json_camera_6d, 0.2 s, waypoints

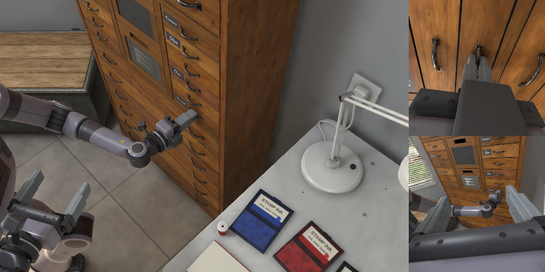R -282 95 811, 29 -73 62, 96 22 -18, 94. L -38 -63 1270, 72 -56 41, -1 58 81, 7. Camera 1782, -3 -55 -84
{"right": {"position": [-0.282, 0.095, 0.811], "rotation": [0.006, -0.651, -0.759, 0.958, 0.222, -0.183], "gripper": 0.094}, "left": {"position": [-0.038, -0.063, 1.270], "rotation": [0.695, 0.591, -0.410, -0.013, 0.580, 0.815], "gripper": 0.007}}

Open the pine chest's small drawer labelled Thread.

{"right": {"position": [-0.282, 0.095, 0.811], "rotation": [0.005, -0.651, -0.759, 0.958, 0.222, -0.184], "gripper": 0.094}, "left": {"position": [-0.039, -0.063, 1.269], "rotation": [0.694, 0.592, -0.410, -0.011, 0.578, 0.816], "gripper": 0.000}}
